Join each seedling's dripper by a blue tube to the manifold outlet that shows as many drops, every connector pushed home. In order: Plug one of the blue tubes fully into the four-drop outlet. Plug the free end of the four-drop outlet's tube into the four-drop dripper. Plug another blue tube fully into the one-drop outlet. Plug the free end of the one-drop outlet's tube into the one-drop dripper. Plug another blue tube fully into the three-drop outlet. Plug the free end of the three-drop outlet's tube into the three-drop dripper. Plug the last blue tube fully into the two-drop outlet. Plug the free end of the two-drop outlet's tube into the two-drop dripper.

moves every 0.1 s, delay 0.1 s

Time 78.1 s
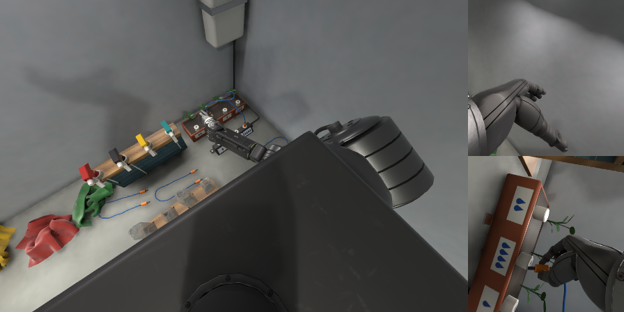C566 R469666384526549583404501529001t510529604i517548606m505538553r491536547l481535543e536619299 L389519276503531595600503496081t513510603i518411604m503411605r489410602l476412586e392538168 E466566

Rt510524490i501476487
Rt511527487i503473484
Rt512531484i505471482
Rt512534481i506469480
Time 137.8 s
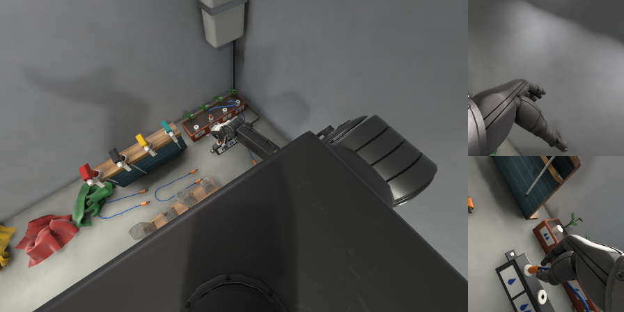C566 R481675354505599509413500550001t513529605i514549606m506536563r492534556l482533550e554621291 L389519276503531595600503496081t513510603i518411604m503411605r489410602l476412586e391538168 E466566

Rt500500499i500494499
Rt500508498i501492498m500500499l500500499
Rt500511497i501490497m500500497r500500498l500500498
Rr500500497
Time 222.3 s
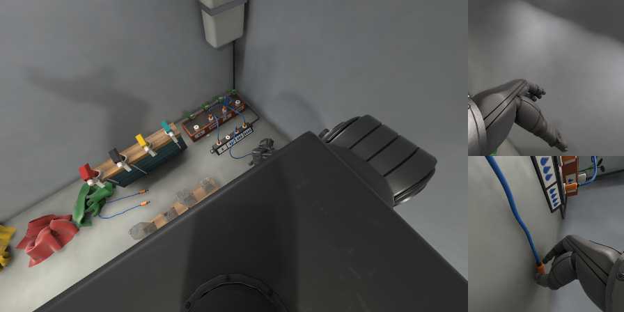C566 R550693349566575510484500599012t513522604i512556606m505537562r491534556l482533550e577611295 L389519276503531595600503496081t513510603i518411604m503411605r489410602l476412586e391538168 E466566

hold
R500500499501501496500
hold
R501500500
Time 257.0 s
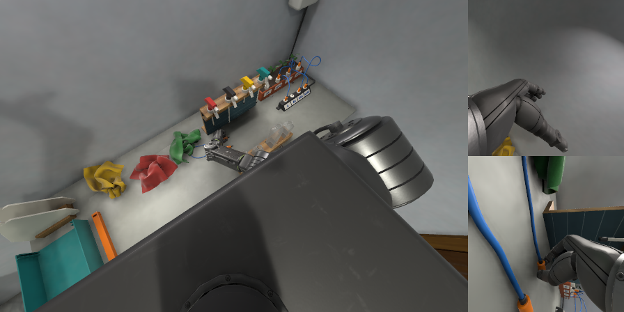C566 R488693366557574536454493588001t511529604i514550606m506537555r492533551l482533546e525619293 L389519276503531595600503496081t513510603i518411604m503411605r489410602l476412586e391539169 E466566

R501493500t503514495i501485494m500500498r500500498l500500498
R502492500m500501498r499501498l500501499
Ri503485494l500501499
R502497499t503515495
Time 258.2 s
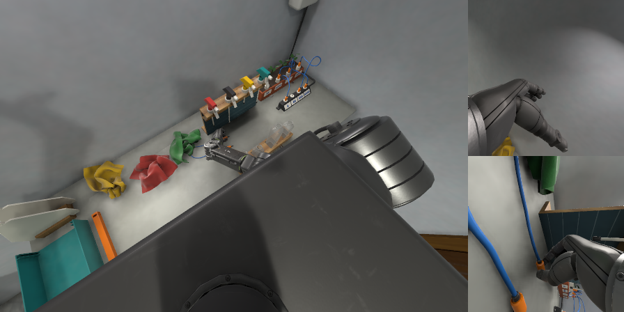C566 R488691365557574536454493588002t512529604i515549606m506538553r492536547l482535543e527620292 L389519276503531595600503496081t513510603i518411604m503411605r489410602l476412586e391539169 E466566

R502494494498502498500
R504491490497503497500
R507488486496505497500
R512484482494505498500
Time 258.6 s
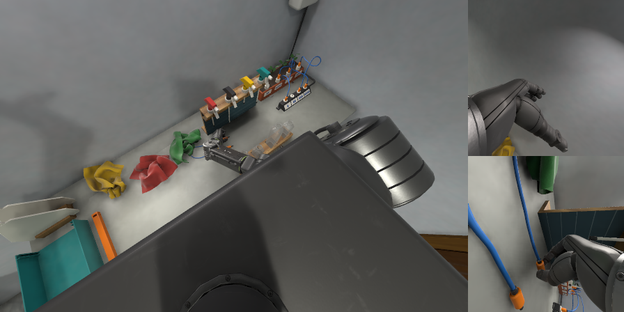C566 R489688363560573532456497590002t512529604i515549606m506538553r492536547l482535543e528620290 L389519276503531595600503496081t513510603i518411604m503411605r489410602l476412586e391539169 E466566

R517482482492504501500
R523481484491503505500
R528480489492501508500
R531480495493500511500
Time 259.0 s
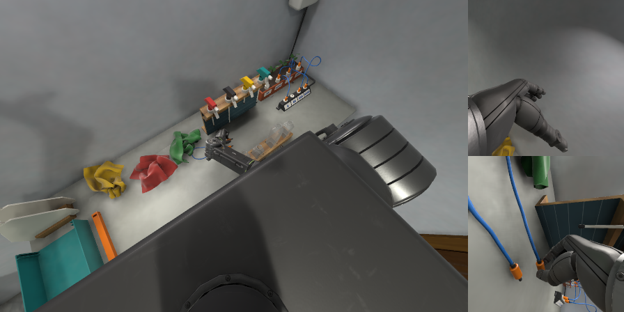C566 R495682357558578522460504591002t512529604i515549606m506538553r492536547l482535543e538623284 L389519276503531595600503496081t513510603i518411604m503411605r489410602l476412586e391539169 E466566

R532480501494500512500e544500494
R532481505495500513500e544497500
R531481508496500512500t504517494i501483493
R531481510497501512500
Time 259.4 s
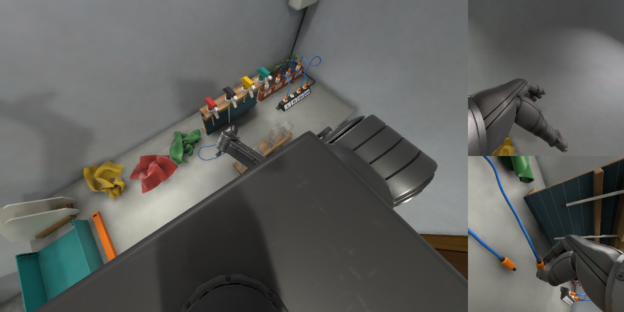C566 R504677358548586518459504591002t512529604i515549606m506538553r492536547l482535543e548623282 L389519276503531595600503496081t513510603i518411604m503411605r489410602l476412586e391539169 E466566

R530481512498501511500
R529480513498502510500
R528480514499502509500
R528479514500503508500
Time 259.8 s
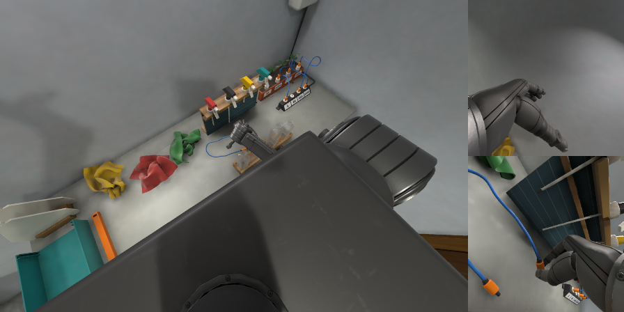C566 R514670362536592514460501592002t514528605i513549606m506538553r492536547l482535543e562621283 L389519276503531595600503496081t513510603i518411604m503411605r489410602l476412586e391539169 E466566

R527479514500503507500
R527478513501503505500
R525478511501503504500
R523479508501504502500t500517494i503484493
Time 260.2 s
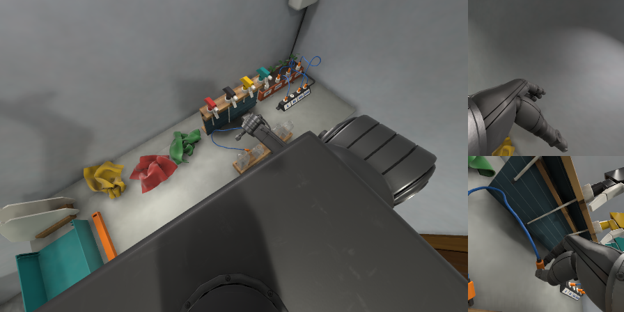C566 R523663367529595514463498593002t515528605i513549606m506538553r492536547l482535543e569618283 L389519276503531595600503496081t513510603i518411604m503411605r489410602l476412586e391539169 E466566

R518482504501504501500
R513486501
R508491500
R504496499
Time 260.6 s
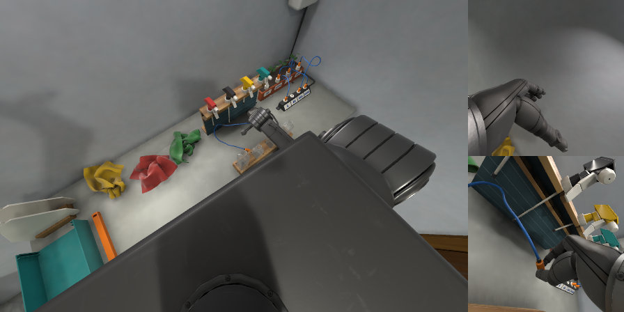C566 R527658368529595514466497594002t514528605i513549605m506538553r492536547l482535543e572617283 L389519276503531595600503496081t513510603i518411604m503411605r489410602l476412586e391539169 E466566

hold
hold
hold
hold
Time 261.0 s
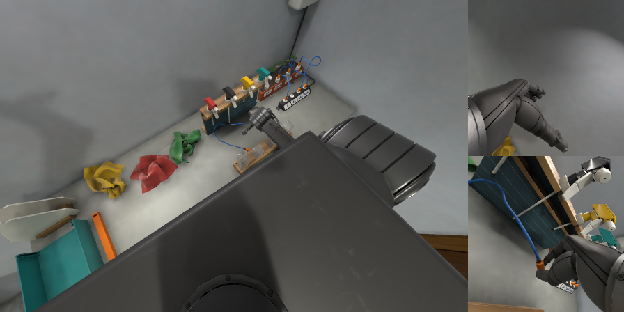C566 R528658368529595514466497594002t514528605i513549605m506538553r492536547l482535543e573617283 L389519276503531595600503496081t513510603i518411604m503411605r489410602l476412586e391539169 E466566

hold
R501499499500497500500
R502499499500494499500
R504498499499488499500
R505498500499483499500
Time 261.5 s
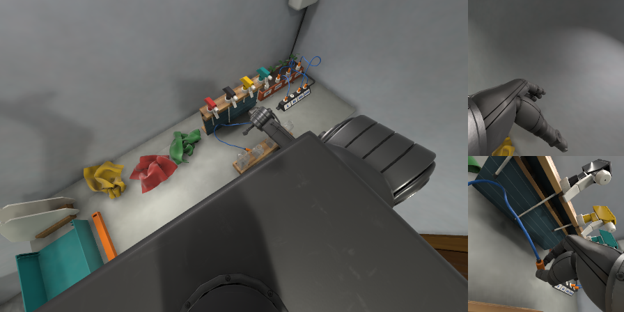C566 R528657368529594515461497592002t514528605i513549605m506538553r492536547l482535543e575616284 L389519276503531595600503496081t513510603i518411604m503411605r489410602l476412586e391539169 E466566

R506497500498480500500
R506498500498480500500
R505498500499483500500
R504498500499487500500
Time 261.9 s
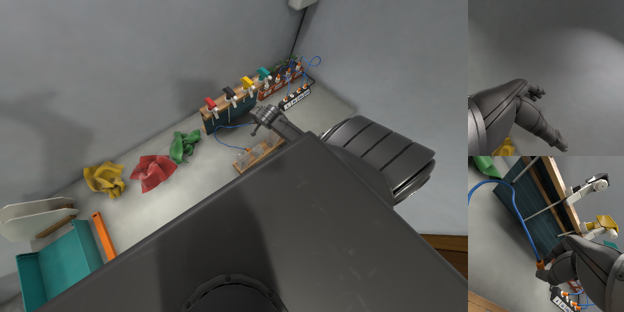C566 R529657368526595520441499581002t514528605i513549605m506538553r492536547l482535543e584610287 L389519276503531595600503496081t513510603i518411604m503411605r489410602l476412586e391539169 E466566

R502499500500492500500t500517494
R501499500
hold
R501499499
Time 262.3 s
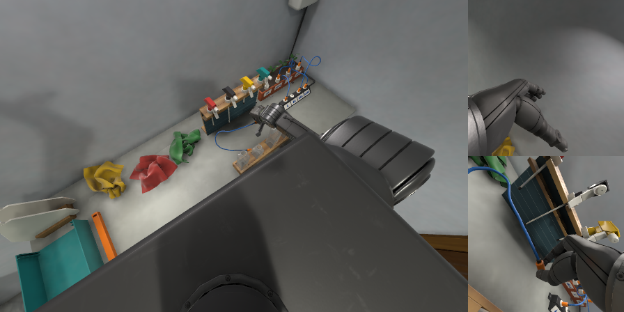C566 R530657368525594521436499577002t512528605i513549605m506538553r492536547l482535543e586608289 L389519276503531595600503496081t513510603i518411604m503411605r489410602l476412586e391539169 E466566

hold
hold
hold
hold
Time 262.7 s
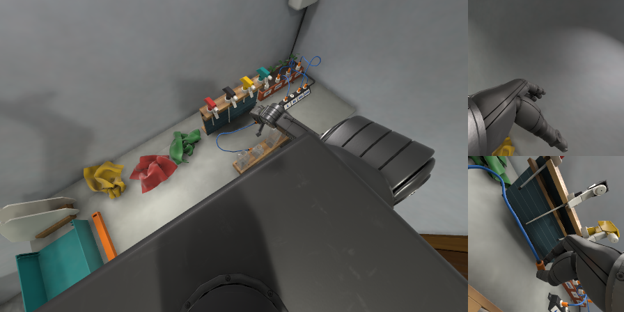C566 R530657368525594521436499577002t512528604i513549605m506538553r492536547l482535543e586608289 L389519276503531595600503496081t513510603i518411604m503411605r489410602l476412586e391539169 E466566

R500500499
hold
hold
hold
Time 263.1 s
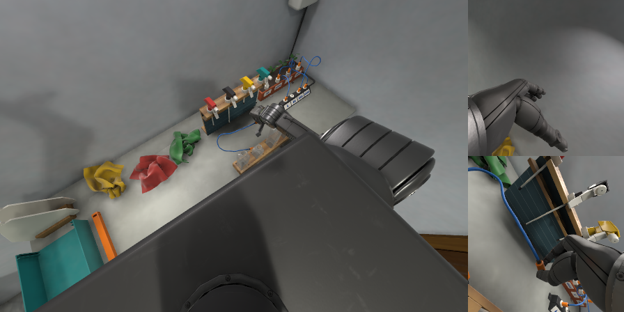C566 R529657368525594521436499577002t512528604i513549605m506538553r492536547l482535543e586608289 L389519276503531595600503496081t513510603i518411604m503411605r489410602l476412586e391539169 E466566

hold
R501499499
hold
hold
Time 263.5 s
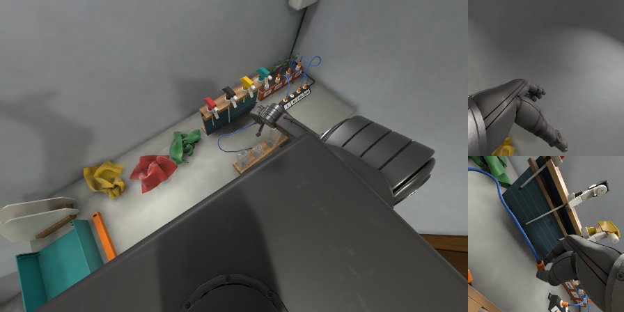C566 R529657368525595521436499577002t512528604i513549605m506538553r492536547l482535543e586608288 L389519276503531595600503496081t513510603i518411604m503411605r489410602l476412586e391539169 E466566

B500498500
B501491500
B501481500
B502469500
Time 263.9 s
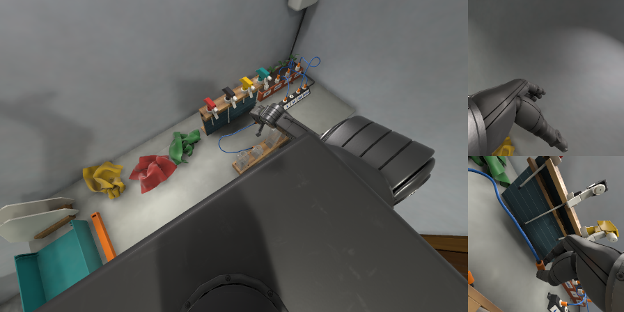C565 R530656369525594522436499577002t512528604i513549605m506538553r492536547l482535543e587608289 L389519276503531595600503496081t513510603i518411604m503411605r489410602l476412586e391539169 E466566

B502459500
B503450500
B504444500
B504439500
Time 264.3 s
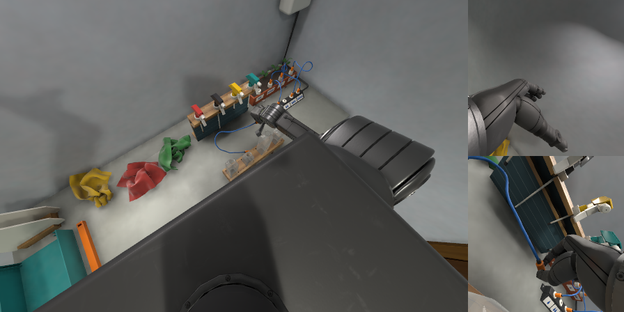C566 R530657368525595521436499577002t512528604i513549605m506538553r492536547l482535543e587607289 L390519276503531595600503496081t513510603i518411604m503411605r489410602l476412586e391539169 E466566

B504436500
B504435500
B504435500
B504438500
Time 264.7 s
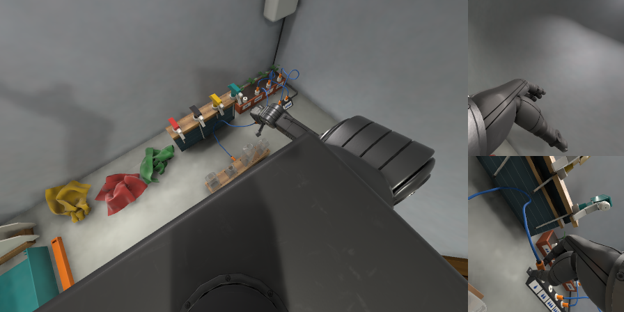C566 R529657368525595521436499577002t512528604i513549605m506538553r492536547l482535543e586608288 L389519276503531595600503496081t513510603i518411604m503411605r489410602l476412586e391539169 E466566

B504443500
B504450500
B503457500
B502467500
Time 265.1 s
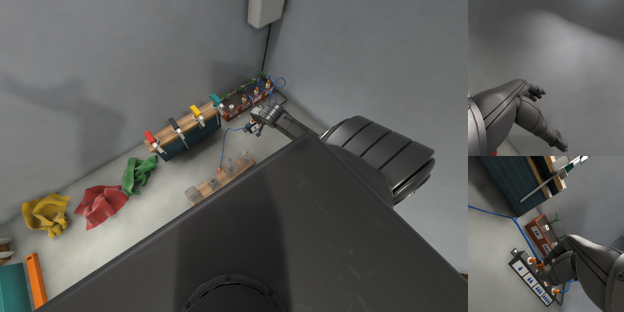C566 R529657368524595521436499577002t512528604i513549605m506538553r492536547l482535543e585608288 L389519276503531595600504496081t513510603i518411604m503411605r489410602l476412586e390538168 E466566

B501478500
B500489500
B499492500
B497484500
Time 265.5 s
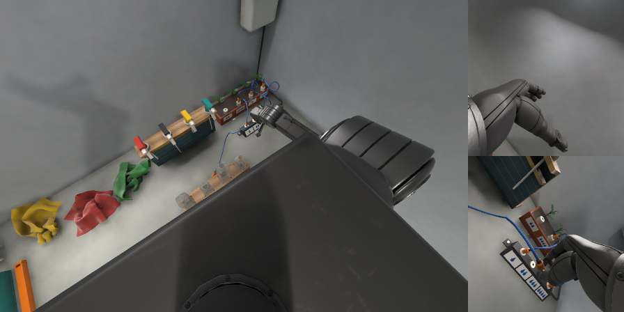C566 R529657368525595521436499577002t512528604i513549605m506538553r492536547l482535543e585608287 L389518276503531595600504496081t513510603i518411604m503411605r489410602l476412586e390538167 E466566

B493469500
B490455500
R509503504499500501500 B489447500
B489445500
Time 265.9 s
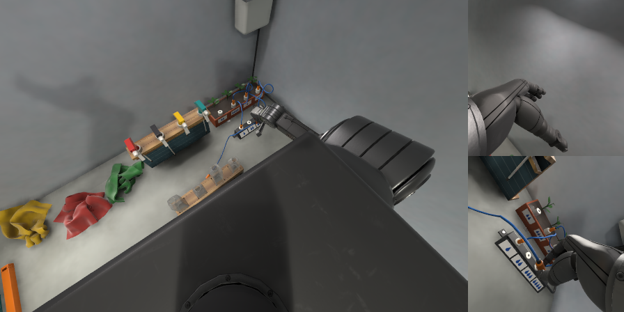C565 R531656369525594522436500577002t512528604i513549605m506538553r492536547l482535543e587607288 L390520276503531595600503496081t513510603i518411604m503410605r489410602l476412586e391539169 E466566

R501500500 B489448500
B490456500
B493469500
B497484500
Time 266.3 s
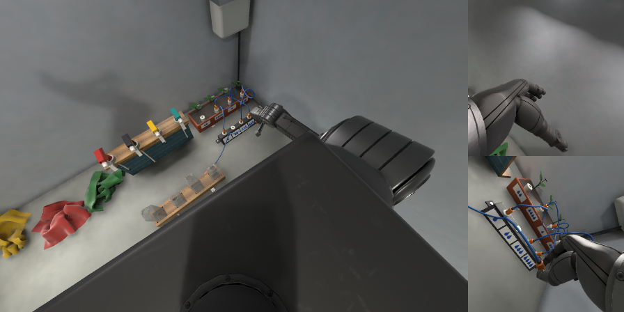C566 R528657368524595521436500577002t512528604i513549605m506538553r492536547l482535543e584608288 L389518276503531595600504496081t513510603i518411604m503411605r489410602l476412586e389538167 E466566

hold
hold
hold
hold
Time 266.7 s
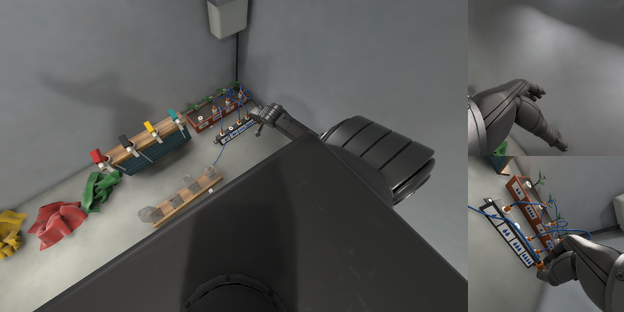C566 R530656368525594521436500577002t512528604i513549605m506538553r492536547l482535543e587608289 L389519276503531595600503496081t513510603i518411604m503410605r489410602l476412586e392538169 E466566

hold
R506499503t503517494
R509497506
R514494512500500501500
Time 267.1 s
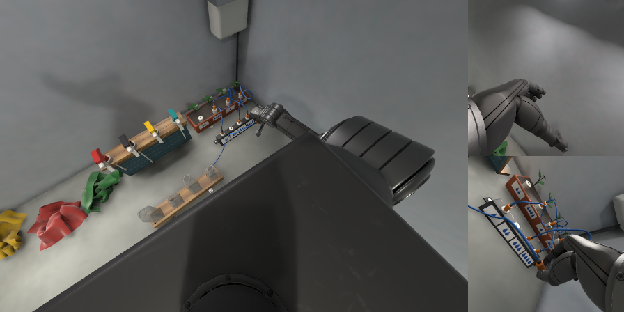C566 R530656369525595521436500577002t512528605i513549605m506538553r492536547l482535543e586607289 L389519276503531595600504496081t513510603i518411604m503411605r489410602l476412586e390539169 E466566

R521490517500499502500
R526486522499499504500
R530482524498499507500
R530478525496499511500
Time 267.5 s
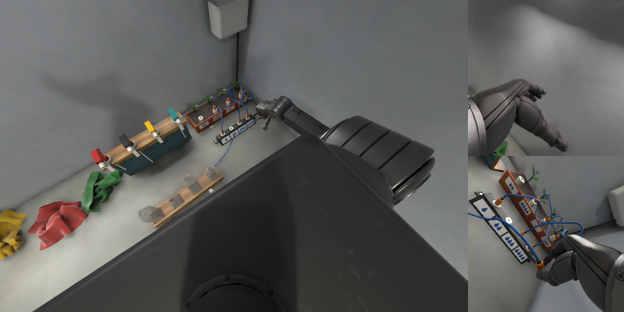C566 R537653374522595520435499576002t512528605i513549605m506538553r492536547l482535543e590603292 L389519276503531595600503496081t513510603i518411604m503411605r489410602l476412586e391539169 E466566

R527475523495499515500
R520474519493500519500
R512475513492501521500
R505478507491501521500
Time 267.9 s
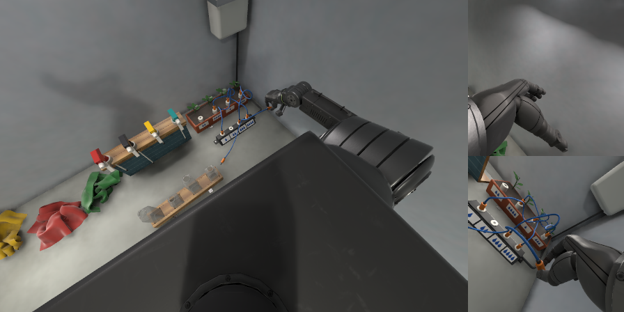C566 R544645382502599513436491576002t512528605i513549605m506538553r492536547l482535543e599590298 L389519276503531595600503496081t513510603i518411604m503411605r489410602l476412586e391539169 E466566

R499481503491502521500
R495485500490503521500
R491488497490503521500
R489491494489503521500
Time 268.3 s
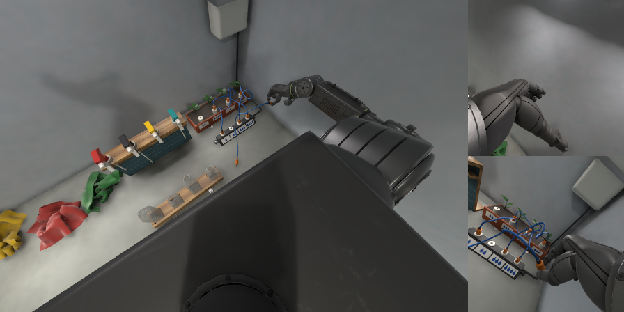C566 R542639383478598502441485579002t512528605i513549605m506538553r492536547l482535543e600588299 L389519276503531595600503496081t513510603i518411604m503411605r489410602l476412586e391539169 E466566

R486493492489503521500
R485495490489504521500
R483496490489504520500
R482499488488505520500
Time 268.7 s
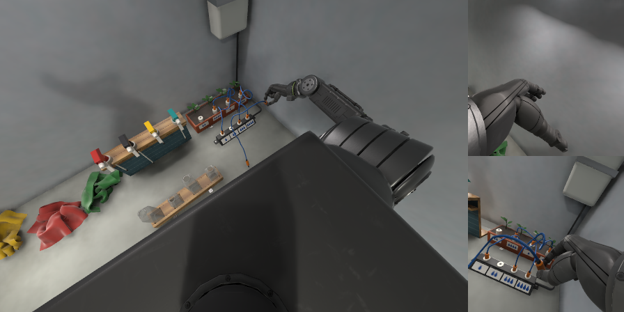C566 R538638380458591493447483583002t512528605i513549605m506538553r492536547l482535543e598591298 L389519276503531595600503496081t513510603i518411604m503411605r489410602l476412586e391539169 E466566

R482500488488505519500
R484501489490504517500
R487501490492503514500
R490501492494502510500
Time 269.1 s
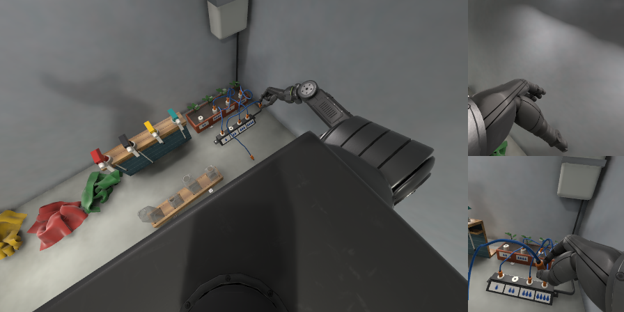C566 R531637376438577484456483588002t512528605i513549605m506538553r492536547l482535543e594598295 L389519276503531595600503496081t513510603i518411604m503411605r489410602l476412586e391539169 E466566

R493501494496502507500
hold
hold
R500499499
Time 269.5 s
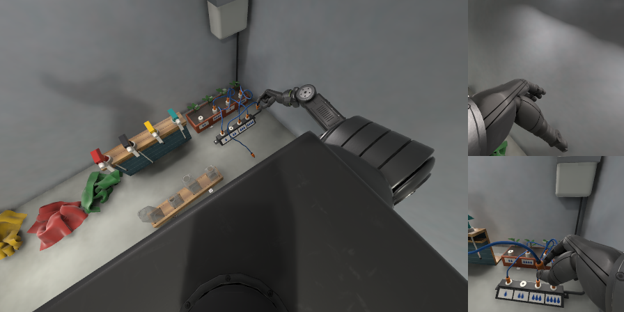C566 R529638375434573482458484589002t512528605i513549605m506538553r492536547l482535543e592600293 L389519276503531595600503496081t513510603i518411604m503411605r489410602l476412586e391539169 E466566

hold
hold
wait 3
R501499499499500500500
R500499499
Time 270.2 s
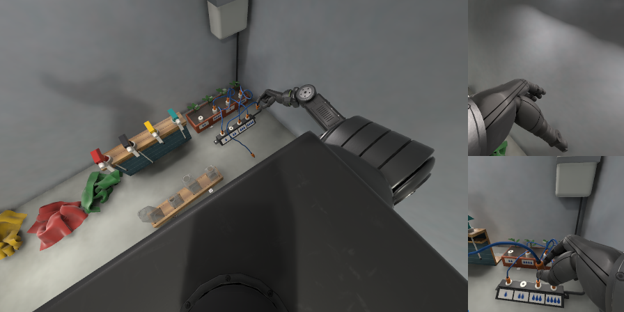C566 R528638375434573482458484589002t512528605i513549605m506538553r492536547l482535543e593600294 L389519276503531595600503496081t513510603i518411604m503411605r489410602l476412586e391539169 E466566

hold
hold
hold
R497503498500502501500t503517494i502485494
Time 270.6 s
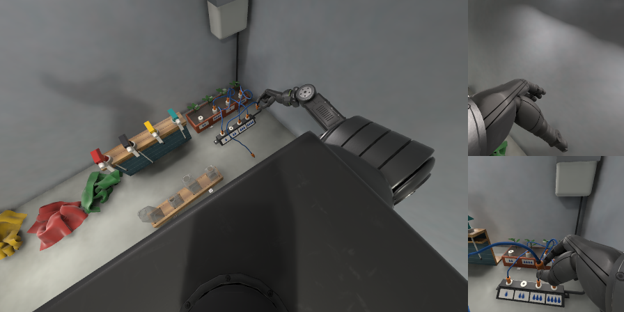C566 R528637375434572481458485590002t512528605i513549605m506538553r492536547l482535543e593600294 L389519276503531595600503496081t513510603i518411604m503411605r489410602l476412586e391539169 E466566

R493508497499505502500
R486518495497511503500
R480525494496516504500
R475530494495519505500
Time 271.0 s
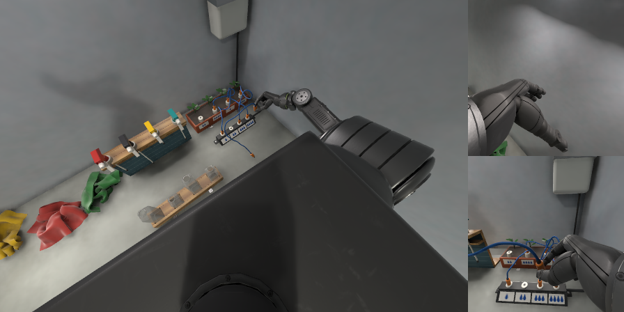C566 R524642374430570486468486594002t512528605i513549605m506538553r492536547l482535543e590603291 L389519276503531595600503496081t513510603i518411604m503411605r489410602l476412586e391539169 E466566

R473531494495521506500t503516494i502486495
R471532495495522507500
R470532496496522507500
R470533497497522507500
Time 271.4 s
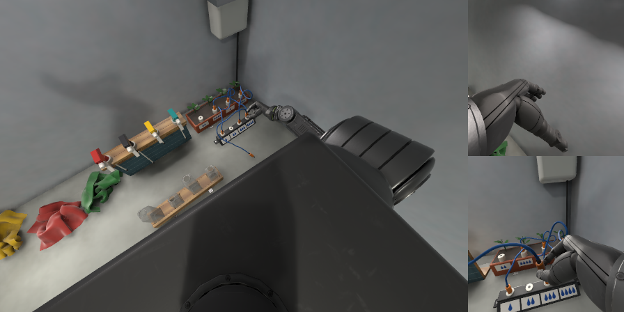C566 R516652373424565498489490599002t512529604i513550606m506538553r492536547l482535543e586608287 L389519276503531595600503496081t513510603i518411604m503411605r489410602l476412586e391539169 E466566

R470533499498522506500
R470534501498521506500
R471535503498519505500
R475534504499515504500
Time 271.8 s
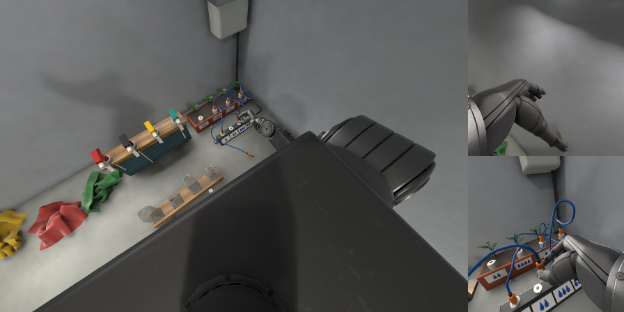C566 R505664374421559518517494598002t512529604i513550606m506538553r492536547l482535543e565621278 L389519276503531595600503496081t513510603i518411604m503411605r489410602l476412586e391539169 E466566

R481532505499512502500
R487527505500508501500
R492522505
R496515504
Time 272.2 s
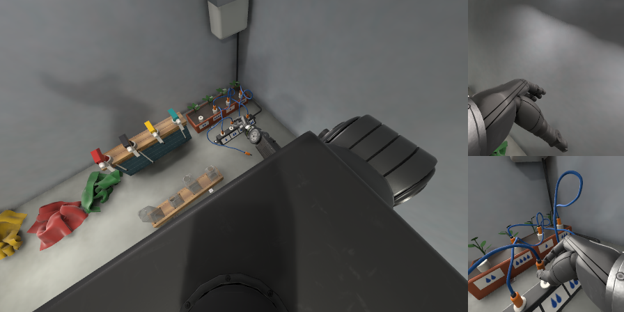C566 R499674376422557526528495596002t512529604i513550606m506538553r492536547l482535543e555623280 L389519276503531595600503496081t513510603i518411604m503411605r489410602l476412586e391539169 E466566

R499511502500501500500
R501506501
hold
hold
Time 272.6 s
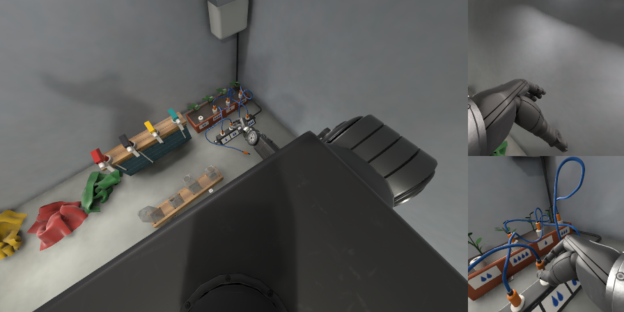C566 R498677377422557527529495596002t512529604i513550606m506538553r492536547l482535543e555622283 L389519276503531595600503496081t513510603i518411604m503411605r489410602l476412586e391538169 E466566

hold
hold
hold
hold
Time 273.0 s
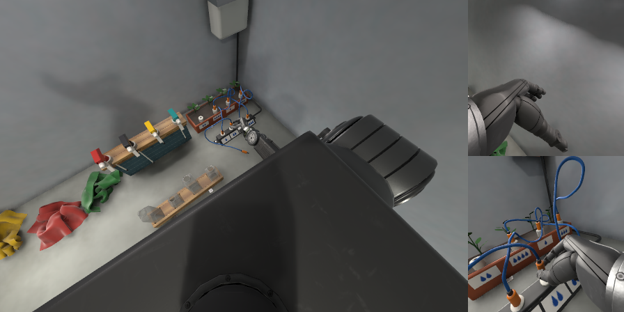C566 R498677377422557527529495596002t512529604i513550606m506538553r492536547l482535543e555622283 L389519276503531595600503496081t513510603i518411604m503411605r489410602l476412586e391538169 E466566

hold
R501500499
R501502500
R501503500
R502504501
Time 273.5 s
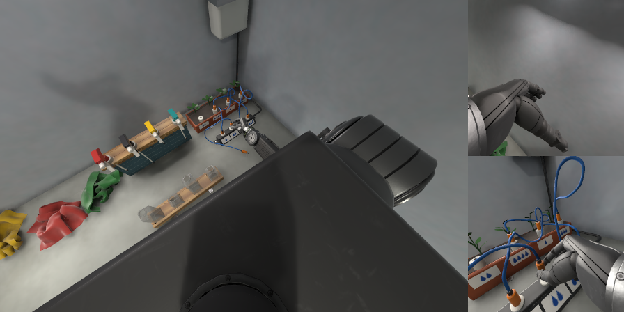C566 R498677377422557527529495596002t512529604i513550606m506538553r492536547l482535543e555622283 L389519276503531595600503496081t513510603i518411604m503411605r489410602l476412586e391539169 E466566

R502503500
R501503500
R501501500
hold
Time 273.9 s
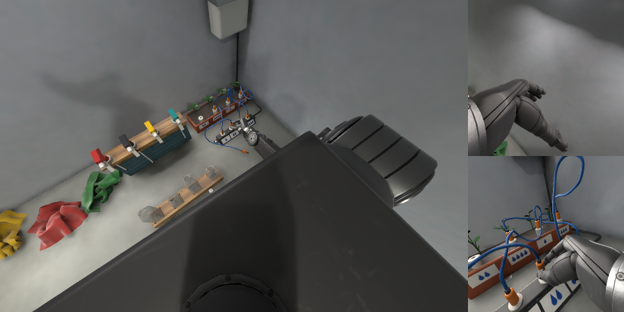C566 R499678377422557527529495596002t512529604i513550606m506538553r492536547l482535543e556622284 L389519276503531595600503496081t513510603i518411604m503410605r489410602l476412586e391539169 E466566

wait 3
R501500499
R501501499
R502502499t502515495i503484494
R502502500
